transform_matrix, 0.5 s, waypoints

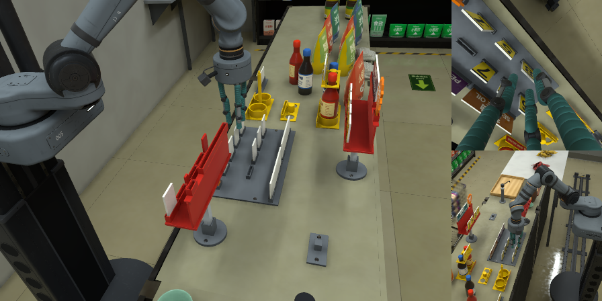R 493 289 95, 0 0 -100, -100 -1 0, 32. Base. Camera 763 -552 649, -28 75 -60, 95 29 -9
matrix: 0.006 -1.000 -0.004 0.493 -1.000 -0.006 0.000 0.289 0.000 0.004 -1.000 0.095; gripper: 0.032
base: 0.000 0.000 0.000

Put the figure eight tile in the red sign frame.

matrix: 0.006 -1.000 -0.005 0.493 -1.000 -0.006 -0.001 0.290 0.001 0.005 -1.000 0.057
